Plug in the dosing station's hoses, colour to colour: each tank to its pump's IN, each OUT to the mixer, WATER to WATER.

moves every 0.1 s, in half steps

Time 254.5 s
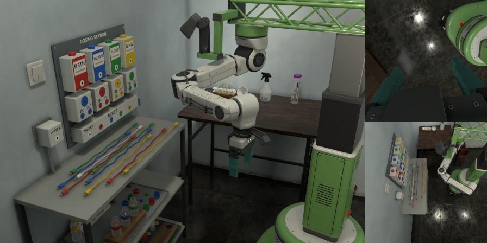C524 R549666522500600500558500582094e501611589

hold
R500494500
R500482500e500482500
R500466500e500466500
R500454500e500456500
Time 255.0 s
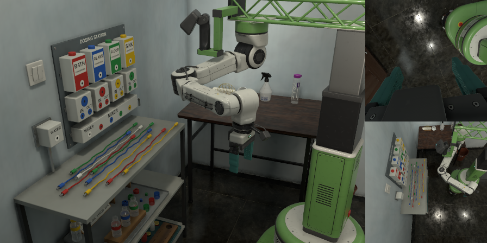C524 R548661522500600500558500582094e501607589

R500446500e500452500
R502448501e500450500
R502452501e500452500
R500456500e500456500
R500458500e500458500
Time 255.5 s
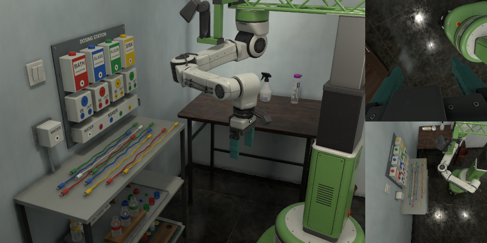C524 R548647522500600500558500582094e501594589

R500462500e500462500
R500472500e503466500
hold
hold
R502500501
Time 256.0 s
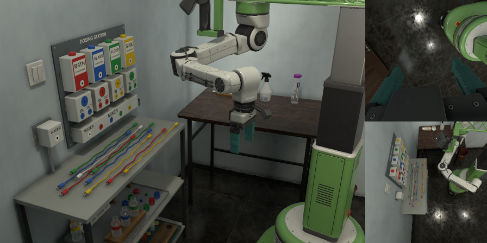C524 R548643522500600500558500582094e501588589

hold
hold
hold
Re502516501
Re506536502
Re509542501
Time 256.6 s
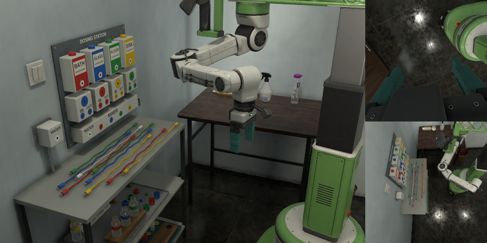C524 R549643522500600500558500582094e501591590

hold
hold
hold
hold
B500504502
B499512506
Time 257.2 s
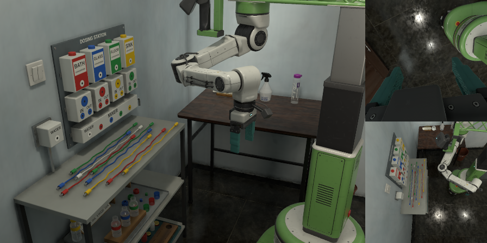C524 R549643522500600500558500582094e502594589

B499519510
B499526514
B498531517
B497536519
B497540521
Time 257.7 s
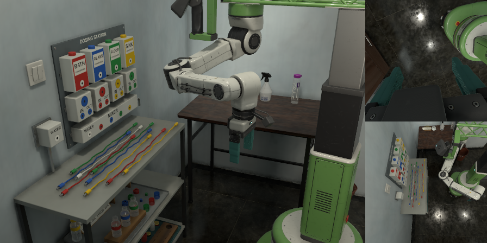C524 R545643503500600500553500585094e495594568

B497543523
B497545524
B497545524
B497543523
B497540521
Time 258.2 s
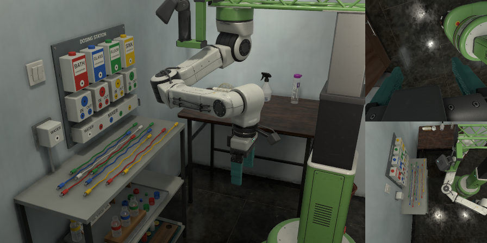C524 R542643477500600500546500589094e486594534

B498536519
B498531517
B498526514
B499519510
B500511506
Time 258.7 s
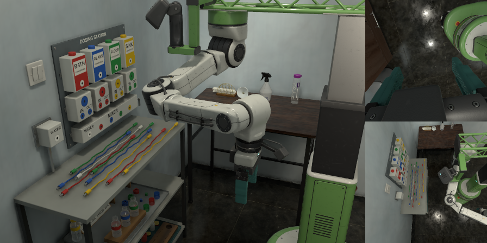C524 R541643455500600500540500592094e482594511

hold
hold
hold
hold
hold
R503498500
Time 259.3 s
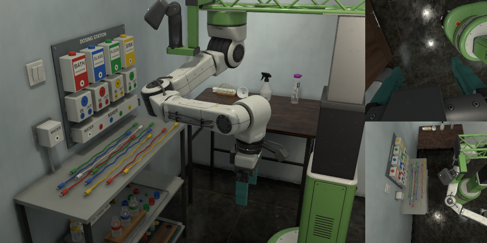C524 R541643453500600500539500592094e482594510

R505498496500502497500
R509498494497504493500
R513496492497508490500
R518494488494510488500
R522492483493512485500
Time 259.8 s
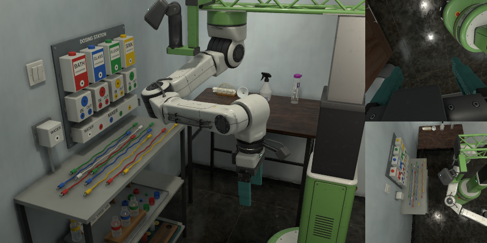C524 R545642451508600497545500589094e482596510

R524488480494514481500
R529486476492516477500
R531484473491520474500
R533478472491522471500
R535474468493524468500
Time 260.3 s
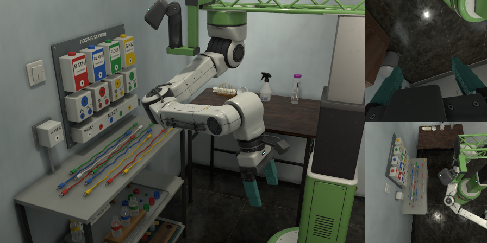C524 R553637444529595486559494580094e482601512

R537468465493528465500
R538464463493530461500
R537460462495532455500
R535456458499536450500
R535450458503538448500
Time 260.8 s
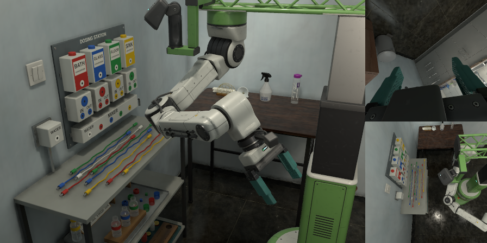C524 R562627434557577471573468560094e484610514

R535448458506538443500
R529448459510538438500
R523448460515538434500
R519450462520538431500e526550516
R517456463527536428500
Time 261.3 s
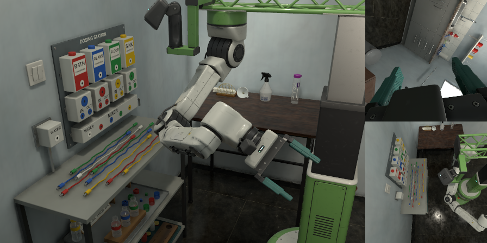C524 R569614424578545456560427531094e490623517

R511462464532534424500
R504472463537532421500
R494482464541532419500
R485494462545532416500
R475506460545530416500
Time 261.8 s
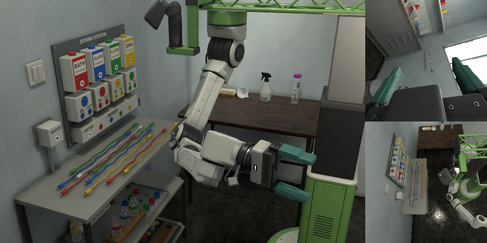C524 R568608413578501437488402484094e502638523

R465520460542532417500
R452534461538536422500
R441546465532540432500
R434550472521544446500
R428550481511548464500
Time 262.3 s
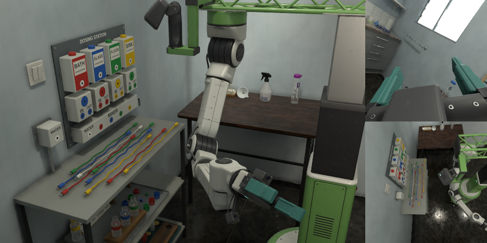C524 R553619404544481412427436477094e515651533

R423544491503554485500
R417534502499558504500
R412522516498562520500
R408512530497566535500e531524536
R404502545500570544500e533522536
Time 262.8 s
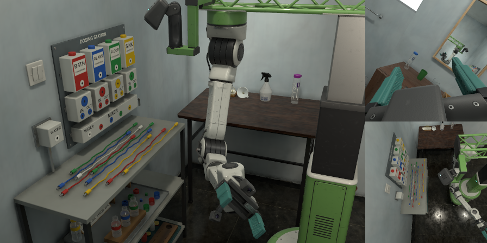C524 R529627407494482402434427518094e525659543

R401494560503572551500e532520535
R397484576508574555500e527516534
R398482592515576555500e524516535
R401480608522580555500e522514535
R405480626527582551500e521512537
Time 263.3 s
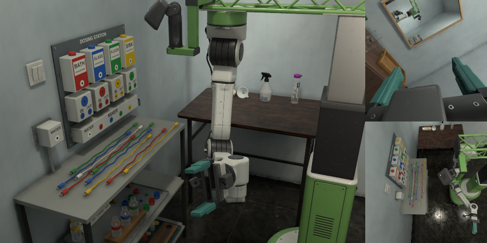C524 R502624431440478423496405531094e532664553

R412480644532584545500e519512538
R422482658537586541500e517510539
R435482670541588536500e515510540
R450480680544588529500
R466482689545590520500
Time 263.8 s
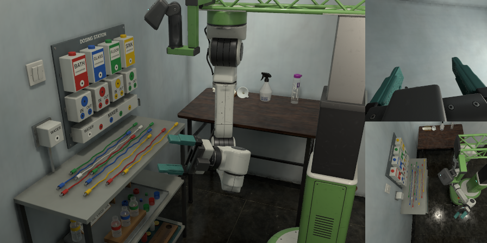C524 R486621470409473469532406487094e537667565

R479484699542592513500
R491488705538594505500
R501490709531594495500
R503492716516598487500e497502532
R498496720495598487500e488500521
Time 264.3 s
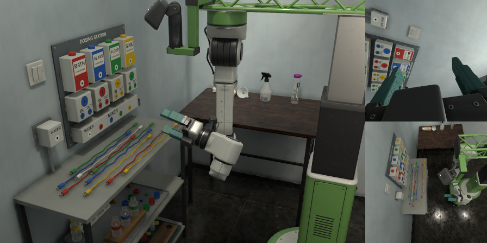C524 R483619529415474545495418444094e539668577

R482498711467594494500e482500502
R460500680445578508500e478498482
R446500648433560528500e474496464
R443502639431552544500
R450506636436550552500
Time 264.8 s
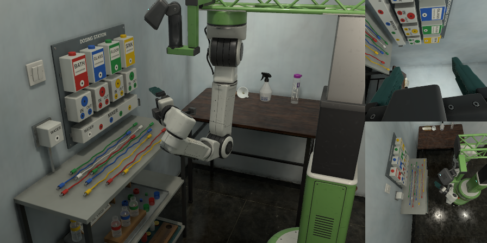C524 R471620574461504592494400501094e534668574

R462510633441550559500
R478514631446552562500e467492464
R494520629452556564500e467492467
R511526626456558565500e468492472
R525530621462560567500e467492477
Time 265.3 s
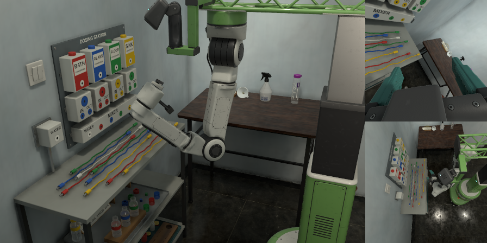C524 R469626608498536593557424530094e525666566

R538534613467562567500e466490478
R548538605472566566500e465490480
R555542598476570564500e461488482
R563544591483572562500e458484480
R566544586488574558500e452480478
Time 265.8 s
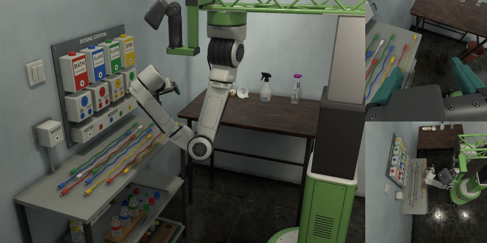C524 R483637635524562575596475490094e515663561

R565544581494570547500e443474474
R560542575497560535500e434468472
R547538565500548520500e428464473
R533532558501534508500e427460478
R522528552502522501500e427456482
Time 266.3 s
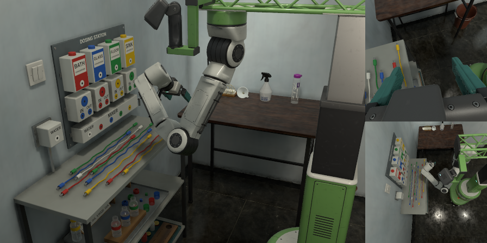C524 R496648652540570559585495448094e498655555

R514526549500512497500e429454486
R506526546499506494500e431452493
R500524544499504494500e435450498
R494522543499500494500e436450504
R490522542498498496500e438448508
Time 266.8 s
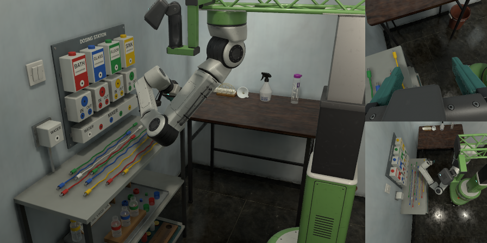C524 R497654663546570555581491443094e480642554

R488522541497496498500e442448513
R486522537498494499500e447448516
R483522534498494499500e451452517
R478520534497494500500e453452521
R476518534498492503500e458452524
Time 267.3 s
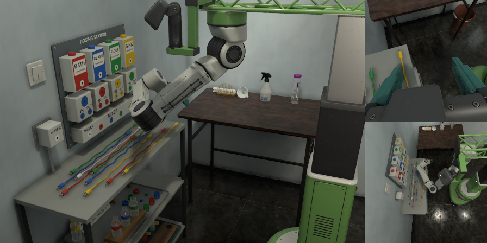C524 R493661673545571555584488447094e466629559

R475518531499492504500e464454523
R474516530500494503500e467456523
R472514529499494504500e470458525
R473510527499492504500e473458525
R474508526501492506500e477460523
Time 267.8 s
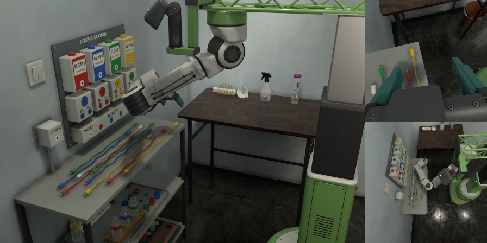C524 R485665681538573557588491453094e457617565

R473508525501494506500e479464522
R471506524501494506500e482468522
R475504521501494506500e483470520
R476500520501494506500e486472520
R479500519501496506500e487472518
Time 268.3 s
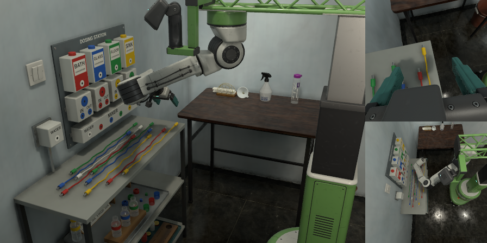C524 R479666687532574559590496457094e453608571

R481500516501496506500e490476515
R484500513502496504500e492480511
R485498511502496504500e494484508
R486498510e496488509
R491498509500498503500e497492508
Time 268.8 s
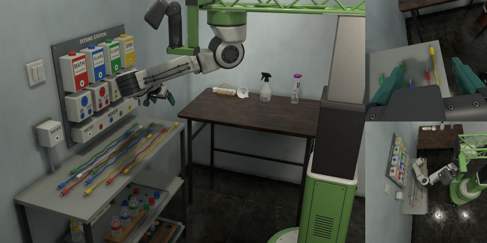C524 R475666690528574561591499460094e451604575

R497500505e498494503
R499500502e499496502
Re500500500
hold
R500498500
hold
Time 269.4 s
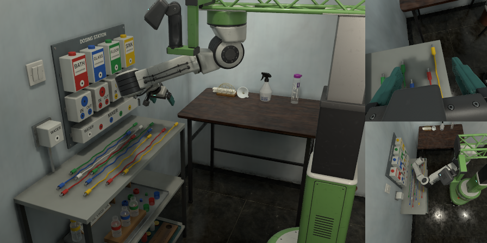C524 R474666691527575561592500460094e450603576

hold
R489512509500500500460
R474526519502500501460
R461540531500500500460
R453548538500500500500e515542538
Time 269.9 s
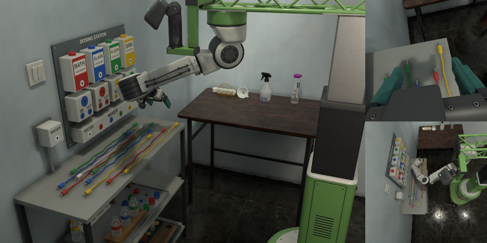C524 R468673696527574561592500460088e452608579

R447556543502500501460e518544547
R445560542502498501460e523546551
R450562543500498500460e528546557
R455566542500500500460e532546562
R469566537502500501467e531542556
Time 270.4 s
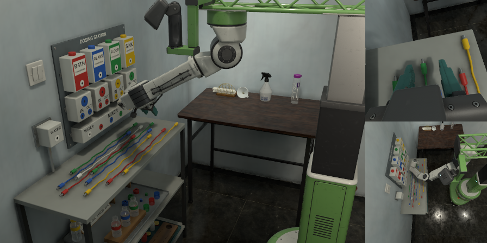C524 R455689707528574561591500460043e459620593

R482562529
R492546519
R499532512499498502500
R501514506
hold
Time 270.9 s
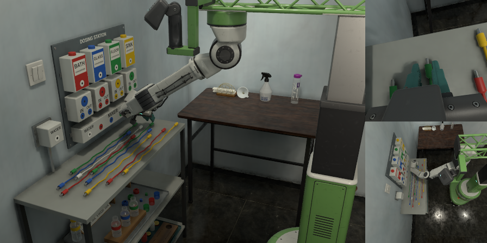C524 R453699711526574562592500460023e464627602

hold
hold
hold
R503518500
R507534500
R508536503
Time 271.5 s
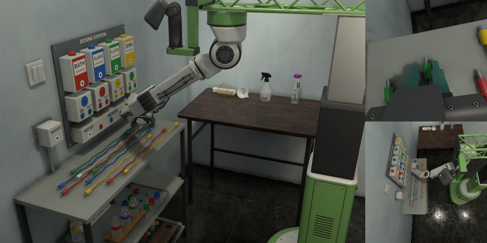C524 R454703711526574562592500460023e466629603

R504524505
R503514507
R500508503
hold
hold
R500504500500500500476
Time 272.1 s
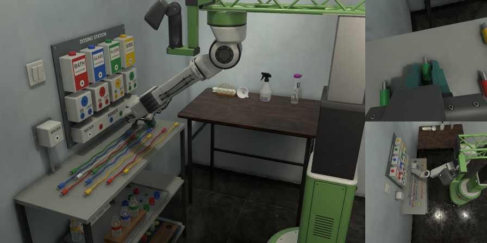C524 R455706712527574562592500460023e468631605

hold
hold
hold
hold
R503504500
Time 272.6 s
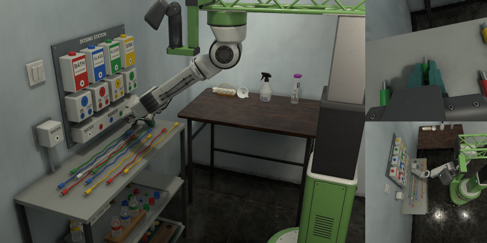C524 R454706712527574562592500460014e468631605

R503500500
R502480501
R502456501500498500500
R498428503500488500500e459452468
R496414502500478500500
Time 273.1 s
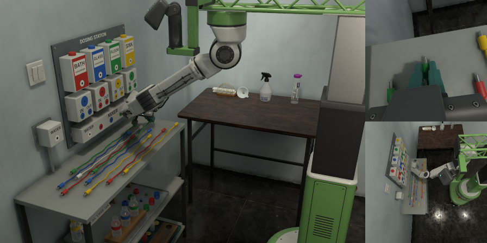C524 R455697712524574563593500464014e464626601

R496412502500470500500
R497420505498464499500
R497426505498462499500e454396502
R498430503501464498500e461386514
R498432503501466498500e472398515
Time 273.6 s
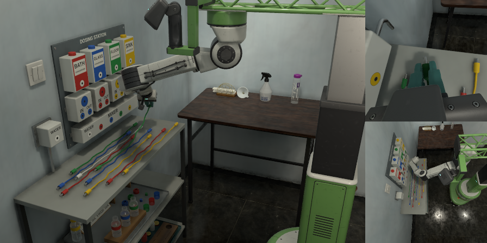C524 R453676713503574567600501494014e451601597

R498434503498466499500e484420513
R495432504498464499500e490438510
R495428504498462499500e495448511
R495426504500462500500e496454509
R495426504500460500500e497460510
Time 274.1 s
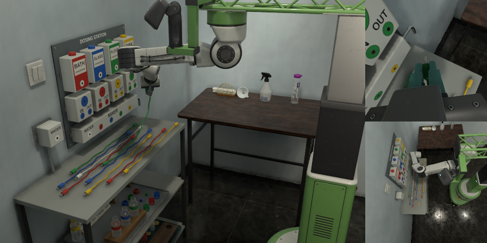C524 R453660714485574565597500523014e448585600

R495426504500460500500e502468518
R495426507500460500500e503462524
R499430512500462500500e506466533
R503432517500462500500e511466547
R501446523500462500500e517470559
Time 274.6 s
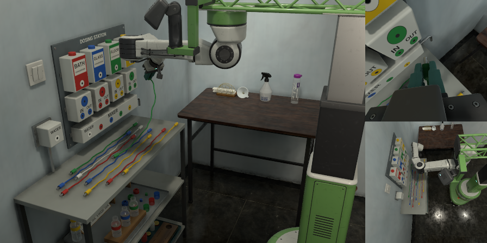C524 R452639716461574554581500558014e450575608

R499468529500462500500e523482568
R498498530500462500500e527502569
R497526528500462500500e529518570
R493550524500462500500
R485564524500462500500
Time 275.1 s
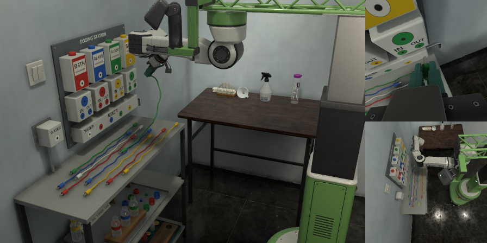C524 R451639723446574539559500581014e457577625

R477570525500468500500
R464562526500478500500e534542546
R462548522500488500500e526528533
R467530516
R481516509
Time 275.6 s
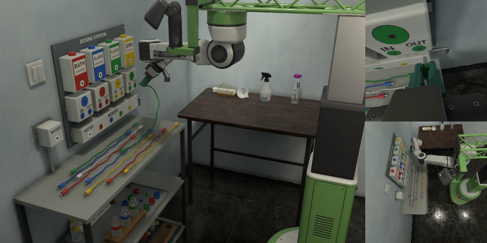C524 R442655730439575526540500592014e465587636

R490504503
hold
hold
hold
hold
R491498496502498501500
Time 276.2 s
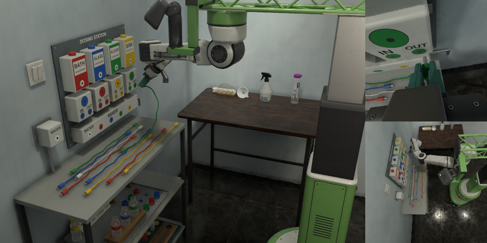C524 R441656730439574527540500592014e465587636

R479498492
R479498495
R484498501
R487500505499500502500
R484500506
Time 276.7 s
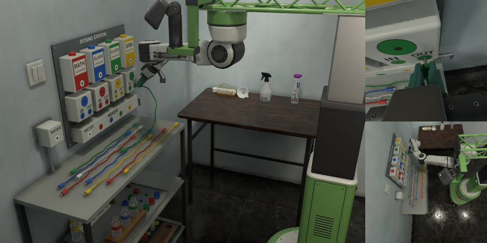C524 R437656730438574526539500592014e465588636

R481500509
R483498507502500501500
hold
R488500506
hold
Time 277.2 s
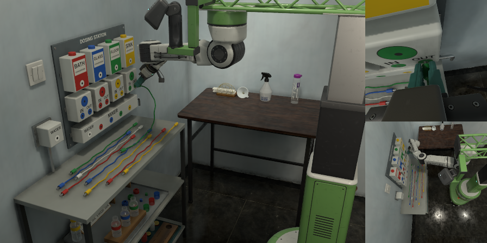C524 R435656730438574526539500592014e465588636

hold
R500500500500500500500
hold
hold
hold
R500500500
hold
hold
hold
R500500500500500500510
R500500500500500500509
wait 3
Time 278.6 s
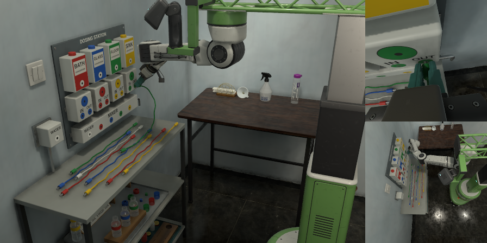C524 R435656730438574525538500592014e465588636

hold
hold
hold
hold
R503498500502502501500
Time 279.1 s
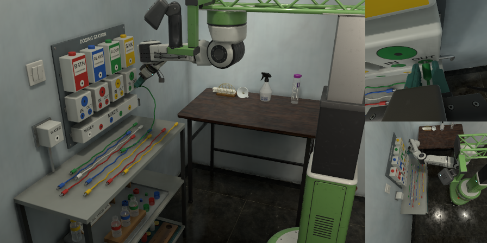C524 R435656730438574526539500592023e465588636

R507496497503504502477
hold
R503498500502502501500
hold
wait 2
R496498502
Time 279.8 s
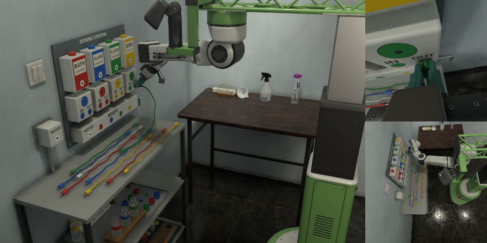C524 R436656730438573528540499591014e464588635

R488500504500502503500
R479500509501502506500
R471498514503502507500
R465498514
R461496517505502506500
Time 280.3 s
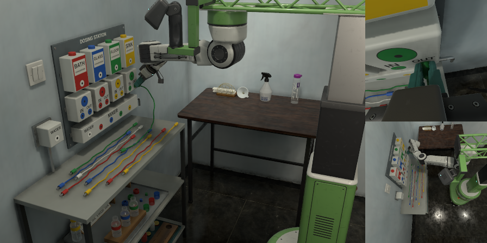C524 R435656731437573527541501591014e465588636

R461496517506502509500
R460496518
hold
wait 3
R465496514
R472498512507502507500
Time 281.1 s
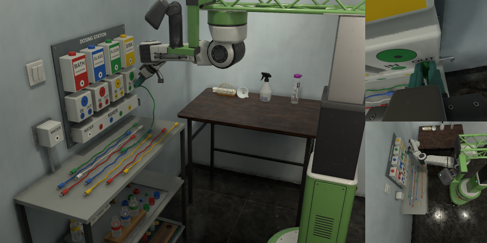C524 R435656731437573527541501591014e465589636

R480498508
R487498505507500505500
R488498504505500503500
hold
hold
R500500500500500500500
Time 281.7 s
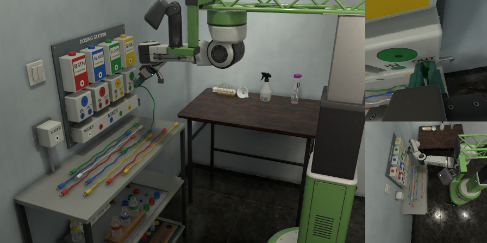C524 R435656731437573528541500591014e464589635

hold
hold
hold
R500500500500500500510
R500500500500500500509
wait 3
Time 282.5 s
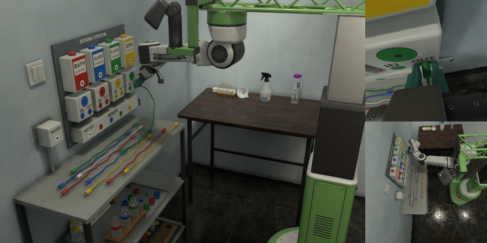C524 R435656731437573528541500591023e465589635

hold
R504492498
R515480493
R532474483500496500500
R555486468500486497500
